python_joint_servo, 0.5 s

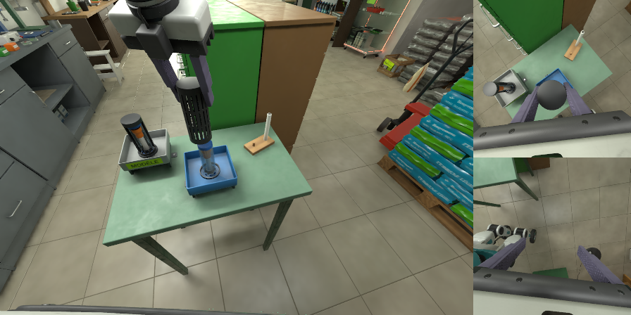R joints 45 116 -23 123 -60 100 -159, 251 -436 1110, 0 0 -100, 0 -100 0, 128. L joints 112 32 -81 99 95 -97 57, 493 108 1158, 33 -6 -94, -20 -98 0, 57. Torso joints 378. Base. Camera 149 2 1345, 67 3 -74, 4 -100 0
right.servo_j([0.791, 2.032, -0.397, 2.151, -1.054, 1.746, -2.782])
right.gripper.move(0.128)
left.servo_j([1.951, 0.563, -1.406, 1.733, 1.662, -1.692, 0.996])
left.gripper.move(0.057)
torso.move(0.378)
base.move(0.000, 0.000, 0.000)

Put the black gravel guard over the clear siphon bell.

right.servo_j([0.790, 2.032, -0.391, 2.148, -1.050, 1.750, -2.782])
left.servo_j([1.940, 0.564, -1.426, 1.745, 1.644, -1.655, 1.006])
left.gripper.move(0.047)
torso.move(0.377)
